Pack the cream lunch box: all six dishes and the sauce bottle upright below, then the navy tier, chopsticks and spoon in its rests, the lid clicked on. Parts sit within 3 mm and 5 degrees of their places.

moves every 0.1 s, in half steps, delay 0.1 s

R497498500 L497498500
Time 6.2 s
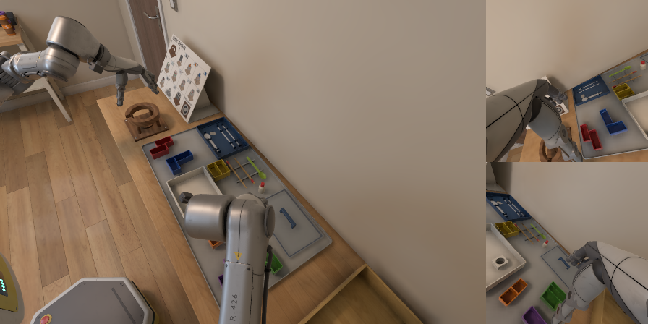C550 R508643317500600500570500572104t509490633i525612635m507613635r489613631e492621217 L422617415500600500430500428104t509510633i525388635m507387635r489387631e325605419

B504500495
B513498483
B525496468
B536494455
B542493448
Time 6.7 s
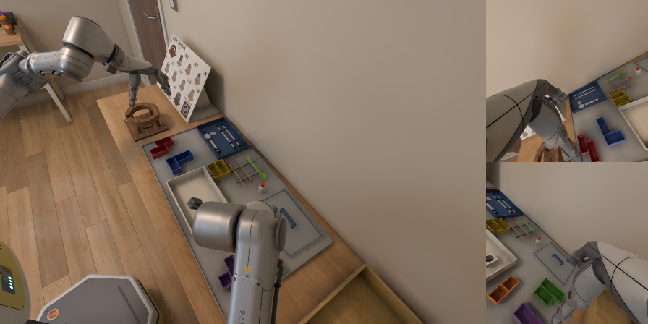C550 R516643311500600500574500567104t509490633i525612635m507613635r489613631e494621213 L436617414500600500426500433104t509510633i525388635m507387635r489387631e337605423

B542493447
B537494452
B528495463
B517497478
L490496499
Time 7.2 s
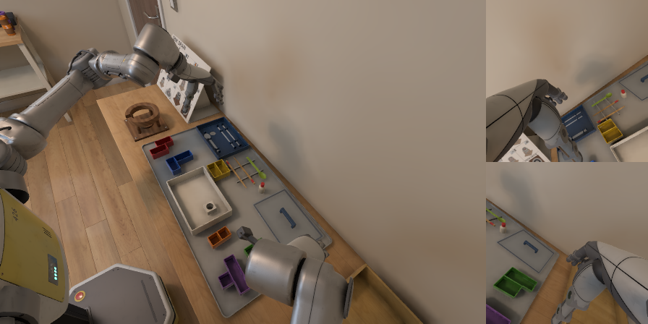C550 R538644291499600500584500554104t509490633i525612635m507613635r489613631e498620198 L477617407499600500416500446104t509510633i525388635m507387635r489387631e382604432

hold
hold
hold
hold
hold
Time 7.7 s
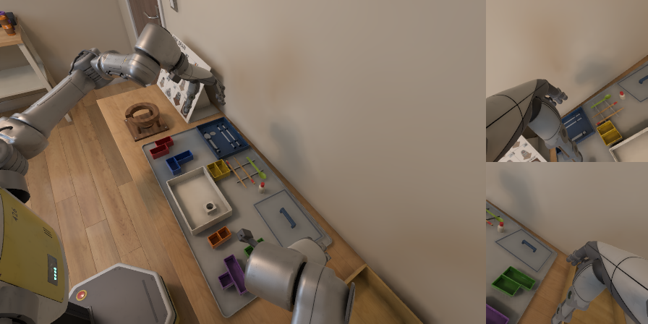C550 R538643291500600500585500553104t509490633i525612635m507613635r489613631e499621197 L478617406500600500415500447104t509510633i525388635m507387635r489387631e385605433

hold
hold
hold
hold
Lm500501500
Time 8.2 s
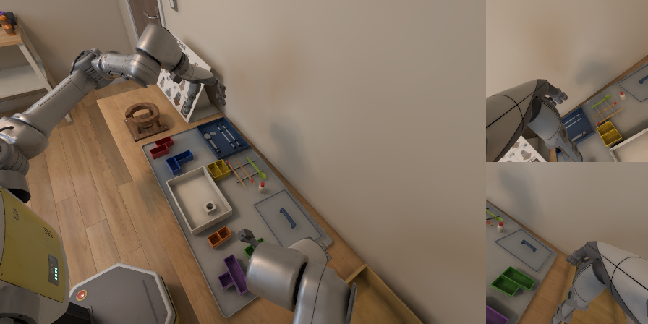C550 R538643291500600500585500553104t509490633i525612635m507613635r489613631e499621197 L478617406500600500415500447104t509510633i525388635m507387635r489387631e385605433

Li498500500m499513501r500507501
Li495500500m498546486r499535497
Li493500500m499557464r499565471
Li494500500m501547451r500557448
Lm502521463r500530446
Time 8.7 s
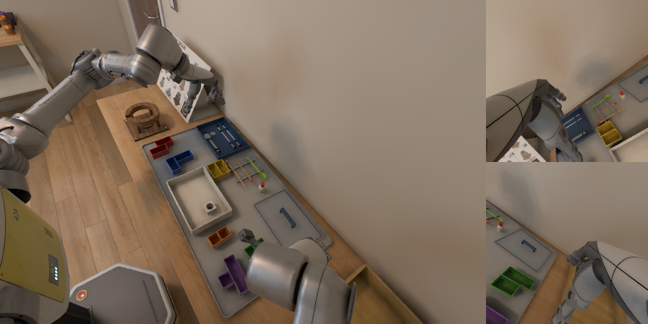C550 R538643291500600500585500553104t509490633i525612635m507613635r489613631e499621197 L478617406500600500415500447079t509510633i519388635m505441611r489441616e385605433

Lm501506483r501507472
Lm501502493
Lm500500495r501500496
hold
hold
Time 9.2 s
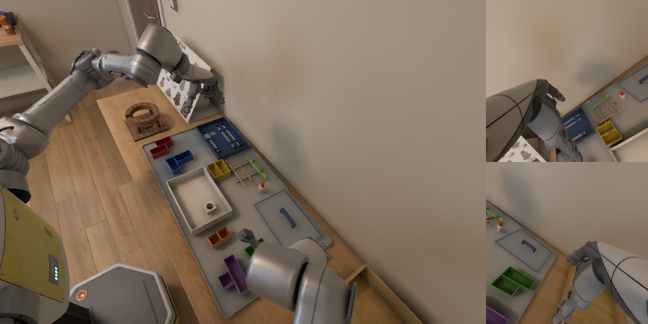C550 R538643291500600500585500553104t509490633i525612635m507613635r489613631e499621197 L478617406500600500415500447073t509510633i517388634m507453581r489457573e385605433

hold
hold
R499484501 L491506503500496500500t501495501i500508501
R503468503 L483516506503488500500t501491501i499511501
R507438507 L463538514507472501500t502489501i500513501
R513412510 L446562522510458504500t502490500i500511500e465488510
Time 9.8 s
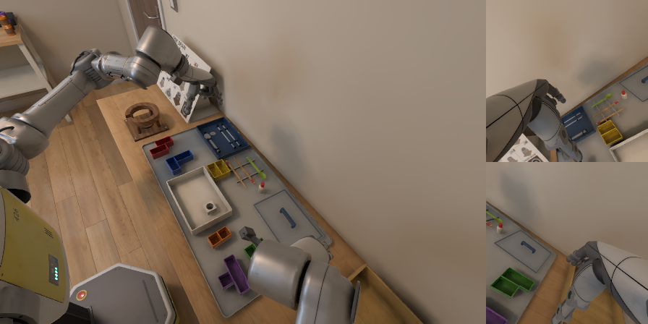C550 R539640291500600500585500553104t509490633i525612635m507613635r489613631e499619198 L477619407500600501418500443065t509505634i517395635m507453580r489456571e384605433

R518398513 L433578529511448506500t502491500i500511500e452462508
R520396514 L425584532513442507500t502491500i500511500e458450502
R520396514 L423588533513440507500t502490500i500511500e473450496
R517404511 L426588533513440510500t502490500i500511500e493452490
R511430506 L428588535510440513500t502491500i500511500e506452486
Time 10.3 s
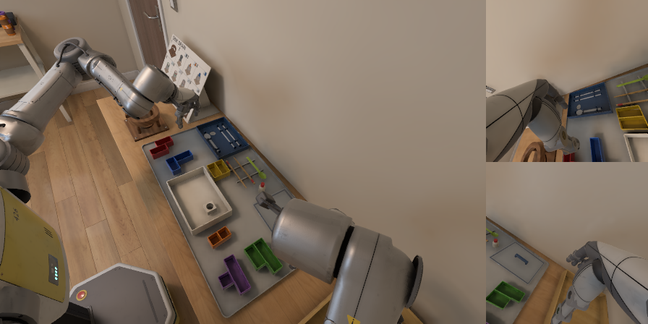C550 R544614294499600500585501553104t509490633i525612635m507613635r489613631e504609209 L459640415493599510453505412040t512490634i517413635m507453580r489456571e374596434

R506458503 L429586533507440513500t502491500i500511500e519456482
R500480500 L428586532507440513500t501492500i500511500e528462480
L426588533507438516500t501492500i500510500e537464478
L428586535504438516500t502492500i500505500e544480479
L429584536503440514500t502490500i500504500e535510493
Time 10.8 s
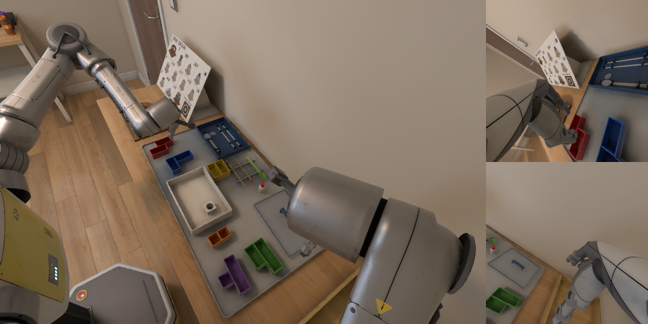C550 R546604295500600500585500553104t509490633i525612635m507613635r489613631e505603214 L439664425476597508506510401019t514476634i517430636m507453580r489456571e377585430

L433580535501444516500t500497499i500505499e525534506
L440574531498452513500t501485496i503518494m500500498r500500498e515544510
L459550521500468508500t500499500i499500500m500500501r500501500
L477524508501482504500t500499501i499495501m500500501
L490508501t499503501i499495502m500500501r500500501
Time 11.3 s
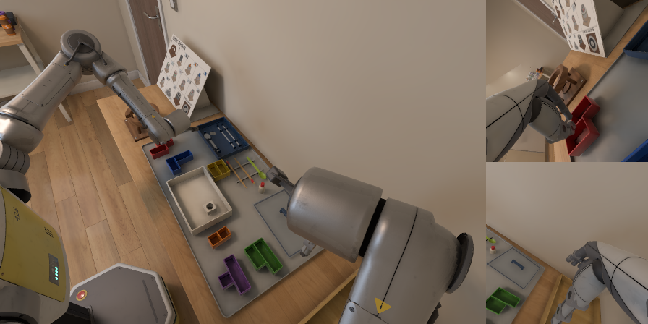C550 R546604295500600500585500553104t509490633i525612635m507613635r489613631e505603214 L423684433464593495549514414000t517462632i518443633m507453579r490456570e382591431

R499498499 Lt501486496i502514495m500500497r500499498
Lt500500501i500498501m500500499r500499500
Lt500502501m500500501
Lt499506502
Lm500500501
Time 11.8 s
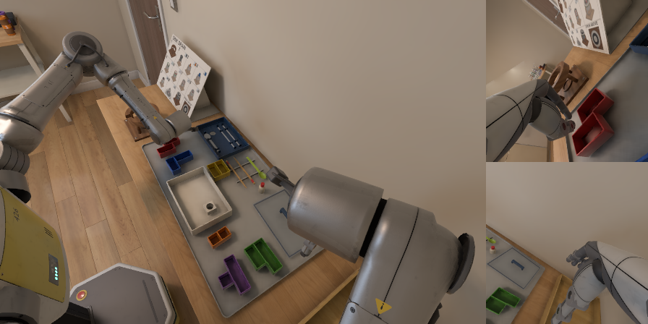C550 R546604295500600500585500553104t509490633i525612635m507613635r489613631e505603214 L422685433463593494552515416001t516463634i517438635m507453580r489456571e382592431

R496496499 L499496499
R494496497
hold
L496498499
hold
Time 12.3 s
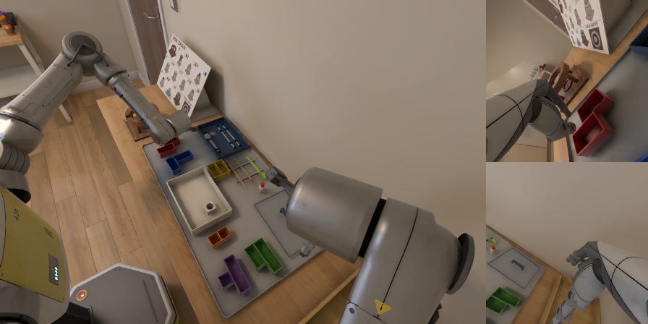C550 R546604295500600500585500553104t509490633i525612635m507613635r489613631e505603214 L422685433463593494551515416005t516465634i517435636m507453581r489456571e382592431

hold
L514500503
L528500506497498500500
L535500507
L532498507e537498486
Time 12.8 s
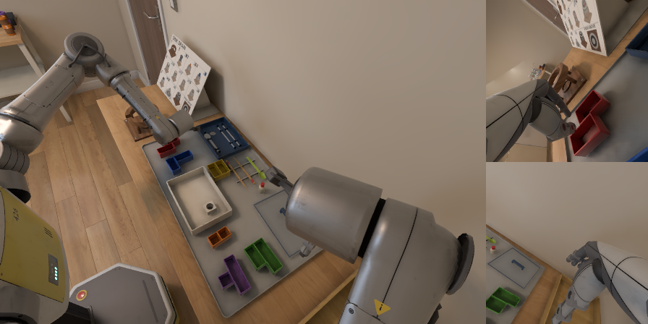C550 R546604295500600500585500553104t509490633i525612635m507613635r489613631e505603214 L425685433463593493552514416005t516465634i517435636m507453581r489456571e384593430

L520498503e531494486
hold
hold
hold
hold
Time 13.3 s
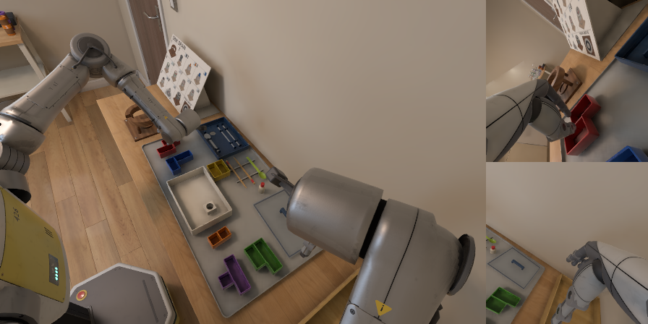C550 R546604295500600500585500553104t509490633i525612635m507613635r489613631e505603214 L430685434463593493552514416005t516465634i517435636m507453581r489456571e389592428

hold
L499510501
L499520501501500499500
L499524501
L499524501
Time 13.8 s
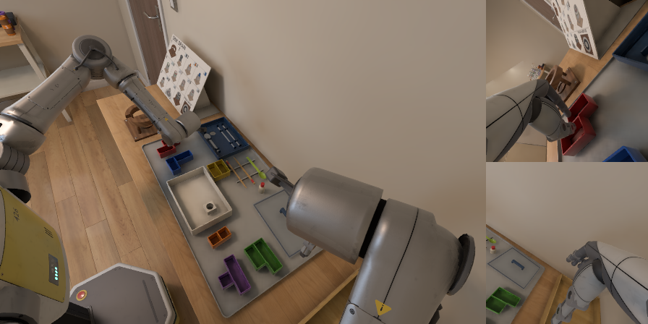C550 R546604295500600500585500553104t509490633i525612635m507613635r489613631e505603214 L430688434463593493552514416005t516465634i517435636m507453581r489456571e389593428

L499520501
L497512500t500498500i500503500
L497506500t501495500i500506500
L499504499t501495500
Lt501495500i501506500
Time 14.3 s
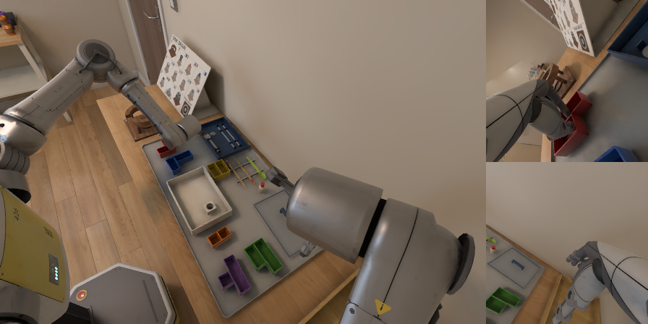C550 R546604295500600500585500553104t509490633i525612635m507613635r489613631e505603214 L430692435464593493552514416000t516462634i517438636m507453581r489456571e390596429

Lt501496500i501506499
L497498500t501496500
Lt500500499i500503499
Lt502484494i503517494m500500498r500500499
Lt503469485i506531484m500500496r500500497
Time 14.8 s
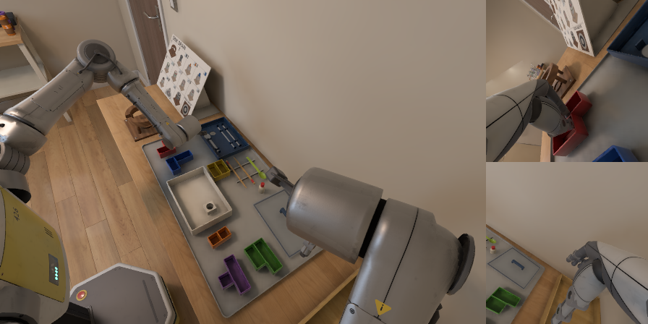C550 R546604295500600500585500553104t509490633i525612635m507613635r489613631e505603214 L430693435464593493552514416000t517459634i518443636m507453581r489456571e391596429

L499492499t506459477i509540474
L499480499t506460477m500500497r500500497
L504458484500510500500t505460477m500500497r500500497
L516432459500526500500t505460477m500500497r500500497
L527426428501544501500t505461478m500500497r500500497
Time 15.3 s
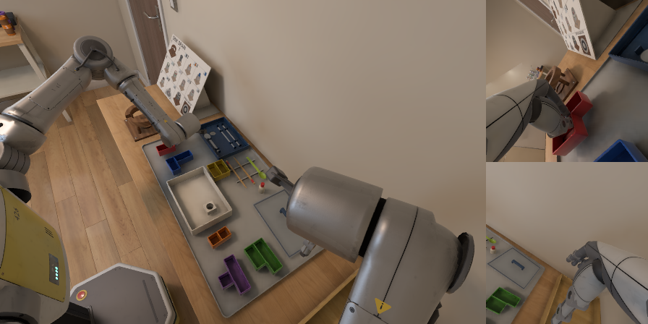C550 R546604295500600500585500553104t509490633i525612635m507613635r489613631e505603214 L431686432463593495548514413000t517457633i518445635m507453575r490456567e390594428

L539442403501562501500t505461478m500500497r500499497e538446462
L548468386500572503500t505461478m500500497r500499497e560446450
L548488380499576501500t505461478m500500497r500499497e565466450
L548498380499578501500t505461478m500500497e561486457
L545502380499578501500t505461478m500499497r499499498e560498458
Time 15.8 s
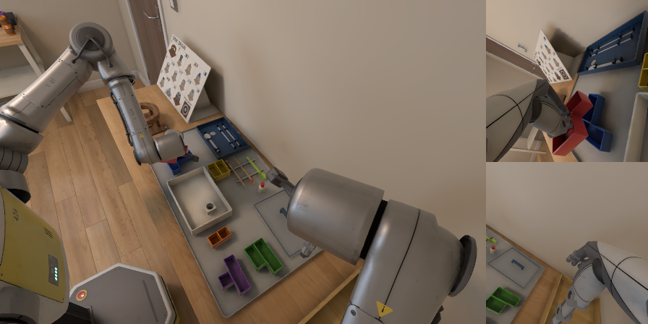C550 R546604295500600500585500553104t509490633i525612635m507613635r489613631e505603214 L443676405467592519488516402000t517457633i518445635m507453570r489455562e400580418

L545502380499578499500t505461478e557502458
L546500382499578499500t505461478r500499499e553504459
L543500387497576500500t505461478e546506461
L540502396497570500500t505461478
L530504420499554499500t505461478
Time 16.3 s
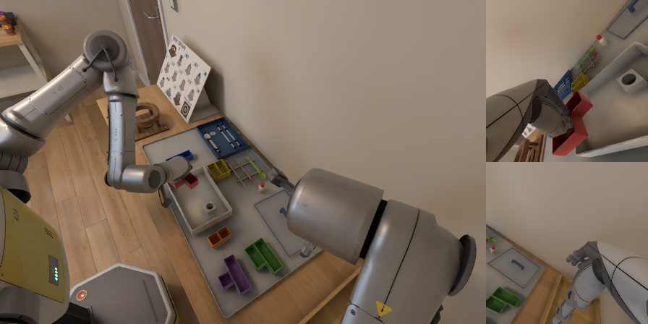C550 R546604295500600500585500553104t509490633i525612635m507613635r489613631e505603214 L456676375487592537426515434000t517457633i518445635m507452568r489454560e415580406

L517512452499532499500t505461478
L507512479496516499500t505461478
L503508494t505461478
L497502500499502499500t505461478
Lt505461478
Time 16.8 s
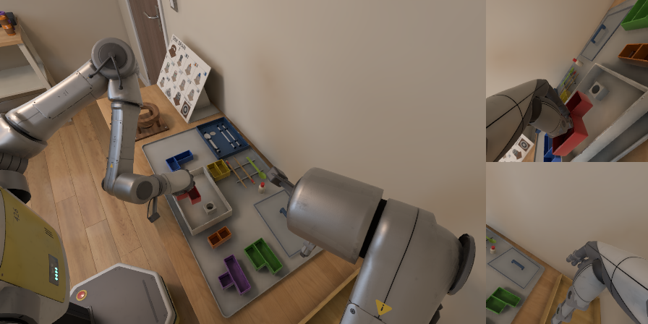C550 R546604295500600500585500553104t509490633i525612635m507613635r489613631e505603214 L460678365495592538414515452000t517457633i518445635m507452568r489454560e419583403

Lt505461478
L499504501499498499500t505461478
L497514503499494496500t505461478
L497520503500494494500t505461478
L499522501t505461478
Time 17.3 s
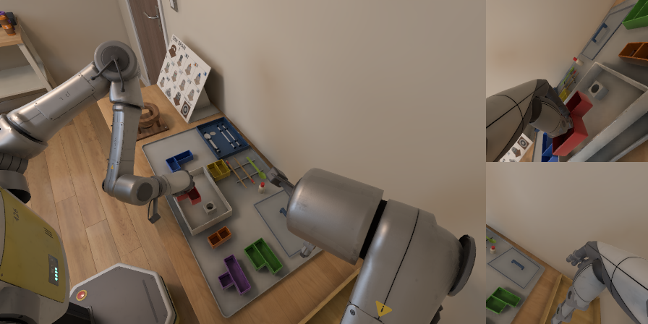C550 R546604295500600500585500553104t509490633i525612635m507613635r489613631e505603214 L460680365496593537415517450000t517457633i518445635m507452568r489454560e420584403

L497524500t505461478e513518496
L497526500t505461478
L496526501t505461478
L497526500t505461478
L499522501t505461478
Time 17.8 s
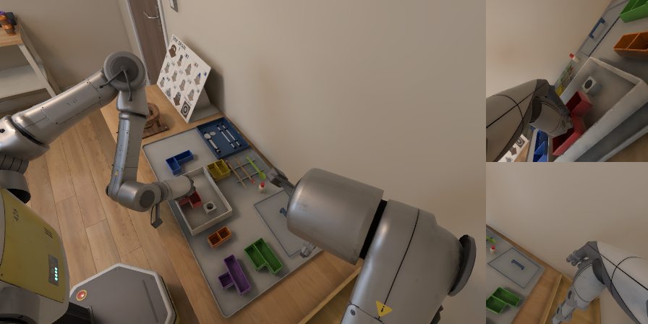C550 R546604295500600500585500553104t509490633i525612635m507613635r489613631e505603214 L460688365497593538415518450000t517457633i518445635m507452568r489454560e424590402

L497518500t505461478
L497512500t502479491i504521490
L497504500t500499500i500501500
L497500500t500501500i500499500
hold
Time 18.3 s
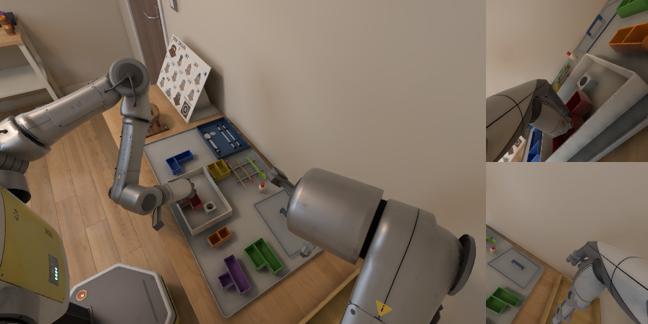C550 R546604295500600500585500553104t509490633i525612635m507613635r489613631e505603214 L460691366497593538415518450000t517458634i518443636m507452568r489454560e425595402

Lt500500499i500500499
Lt500500499
Lt499504499i499496499m500500501r500500501
Lt499507500i499491499m500500502r500502505
Li499491500m500501507r500501506
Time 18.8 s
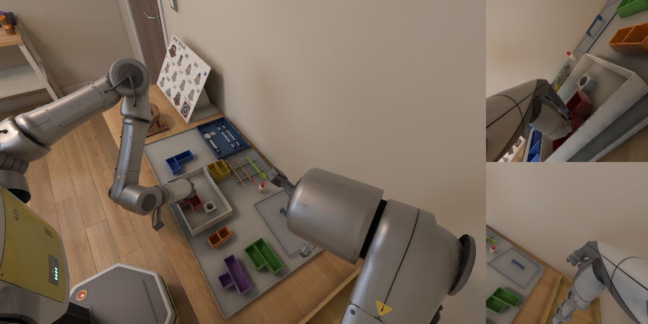C550 R546604295500600500585500553104t509490633i525612635m507613635r489613631e505603214 L460691366497593538415518450000t517461633i518441635m507452569r489454561e425595402

L496500501t499502501i499495501m500501505r500501506
Lm500501507r500501506
Lm500500506
Lr500501503
hold
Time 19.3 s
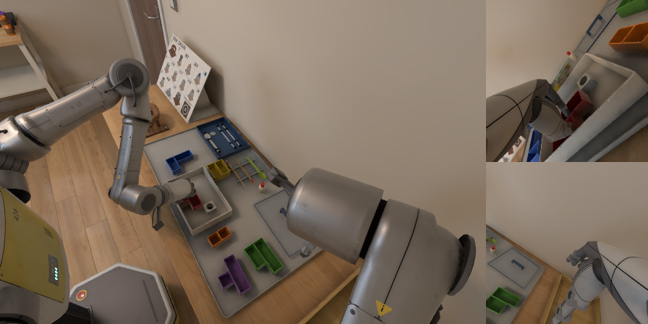C550 R546604295500600500585500553104t509490633i525612635m507613635r489613631e505603214 L460691366497593538415518450005t516465634i517434636m507453578r489456570e425595402

L497496500m500500501
L497484500
L499472501
L499462501e487464498
L500460506
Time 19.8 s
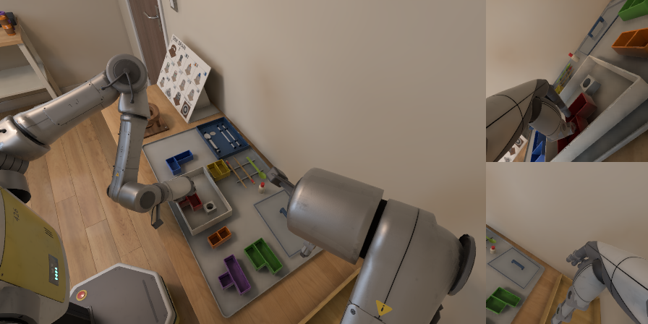C550 R546604295500600500585500553104t509490633i525612635m507613635r489613631e505603214 L460688366497593538415518450005t516465634i517434636m507453580r489456571e424592403

L511472523496502496500
L527488544490502493500
L545496571483502491500
L557498590480504489500e417508573
L564498600477506486500e415512567
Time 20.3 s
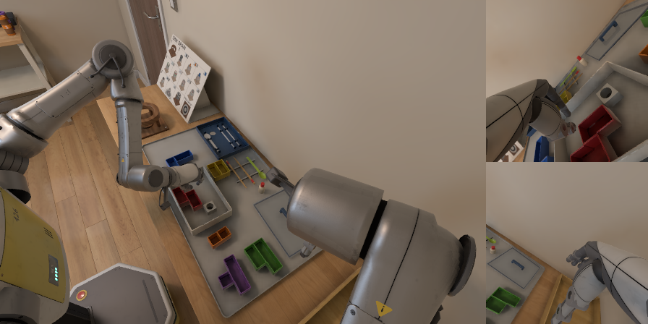C550 R546604295500600500585500553104t509490633i525612635m507613635r489613631e505603214 L468683376502596529415517449005t516465634i517434636m507453580r489456571e413588412

L564498600477506486500e419520560
L560496595477504486500e430524549
L552498584482504487500e446524536
L535504558487504490500e473528521
L517514531492502494500e487522513
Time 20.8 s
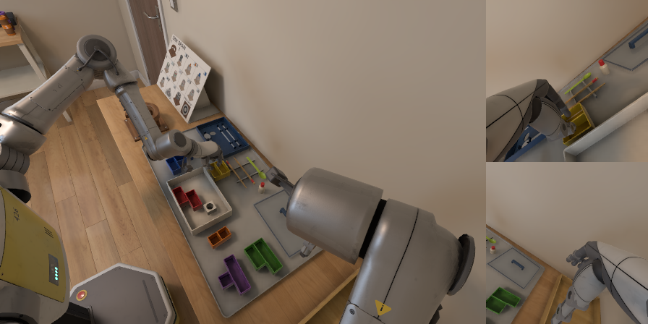C550 R546604295500600500585500553104t509490633i525612635m507613635r489613631e505603214 L484683400512599511415516450005t516465634i517434636m507453580r489456571e394591425

L507510513e501518504
hold
hold
hold
hold
hold
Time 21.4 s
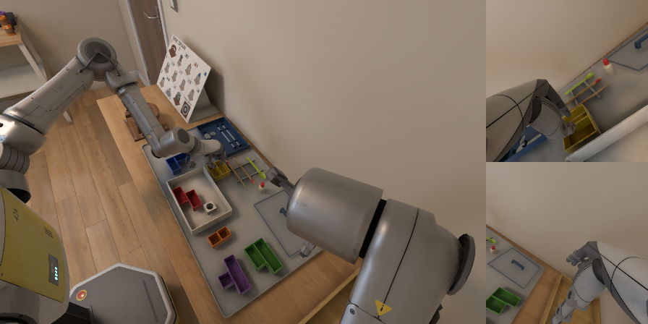C550 R546604295500600500585500553104t509490633i525612635m507613635r489613631e505603214 L486685402514599508415516450005t516465634i517434636m507453580r489456571e392594427

L499508499
L500518497
L499524499500498497500
L497524500
L497518500500500500500
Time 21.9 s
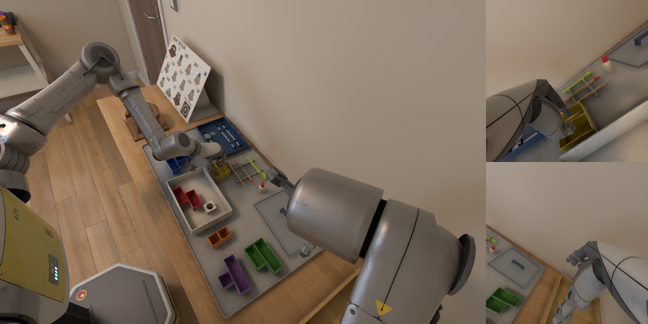C550 R546604295500600500585500553104t509490633i525612635m507613635r489613631e505603214 L486689402515599509416517449005t516465634i517434636m507453580r489456571e393597428

L499512499t500499500i500502500
L499506499t501496500i501505500
L497502500i501506500
Lt501496500i501506500
Lt501496500i501506500
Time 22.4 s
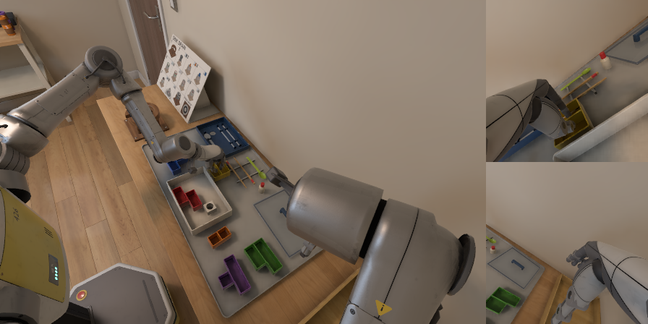C550 R546604295500600500585500553104t509490633i525612635m507613635r489613631e505603214 L486692402514599509415517449000t517461634i517439636m507453580r489456571e394600428

Li500505499
Lt500497500i500504499
Lt500493498i501510497
L499488501t503476490i505525489m500500497r500500498
L499472501t505463480i508538477r500500497e499478496
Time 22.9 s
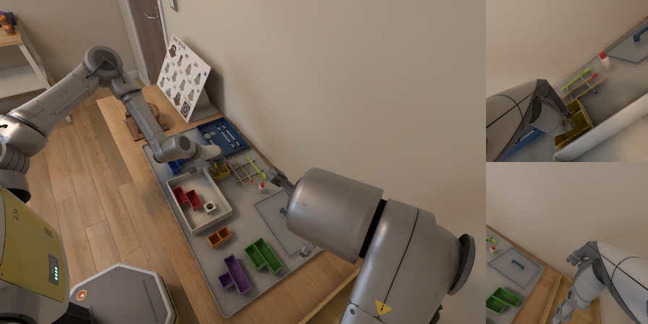C550 R546604295500600500585500553104t509490633i525612635m507613635r489613631e505603214 L486692402514599508415517449000t517458634i518444636m507453580r489456571e394600428

L497444500t505460477i509540474m500500496r500500497e494460491
L496424496t505460477i509540474m500500497r500500497e486446491
L493434487t505461477m500500497r500500497e490456490
L490458473501500499500t505461478m500500497r500500497e501474490
L482484439t505462478i509541474m500500497r500499497e523490486
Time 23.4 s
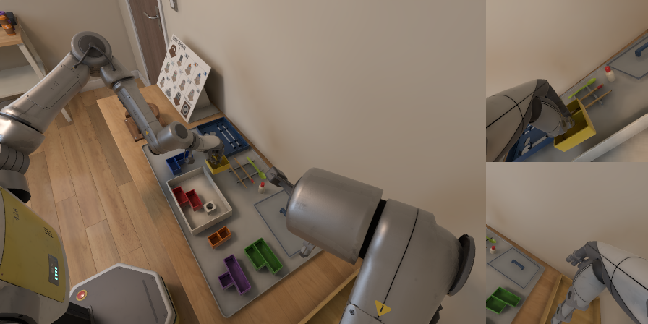C550 R546604295500600500585500553104t509490633i525612635m507613635r489613631e505603214 L486678400515599509416517449000t517456633i518444636m507453574r489456566e391590427

L473500404501500499500t505462478m500500497r500499497e544502479
L467508387503500497500t505462478m500500497r500499497e558508474
L467508389501498496500t505462478m500500497e564510468
L475504423t505462478m500499497r500499498
L485502459500500500500t505462478
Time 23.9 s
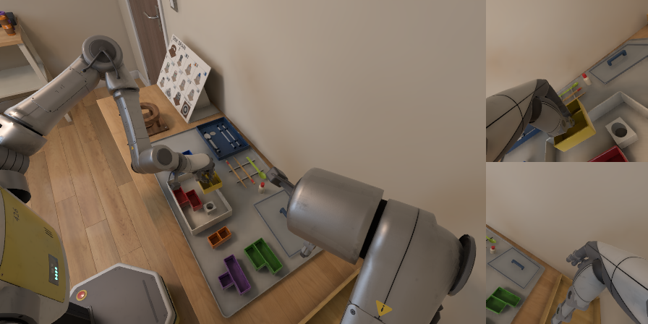C550 R546604295500600500585500553104t509490633i525612635m507613635r489613631e505603214 L479678375518598510416521449000t518456633i518444636m507453569r489455562e402589421

L492500486t504462478i509542473r500498499
Lt504462478
Lt504462478
Lt504462478
L499500501t504462478
L500508500499496501500t504462478
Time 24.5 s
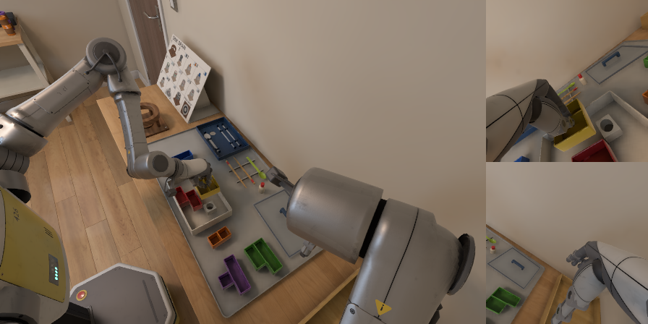C550 R546604295500600500585500553104t509490633i525612635m507613635r489613631e505603214 L478678372518598510416520449000t518456633i518444636m507452568r489453560e405590419

L500516500499492504500t504462478
L500520500t504462478
L499520501t504462478
L497524500t504462478
L496526501t504462478e511520497
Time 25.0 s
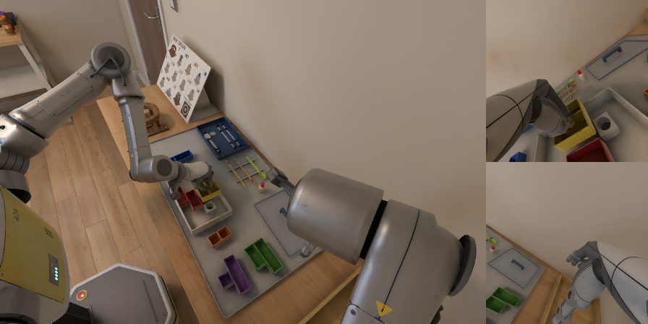C550 R546604295500600500585500553104t509490633i525612635m507613635r489613631e505603214 L478682372515598510418518446000t518456633i518444636m507452568r489453560e408593418

L497526500t504462478e511518497
L497526500t504462478e510522499
L497520500t504462478
L499514501t503470485i507533482
L499508501t501489496i502512495
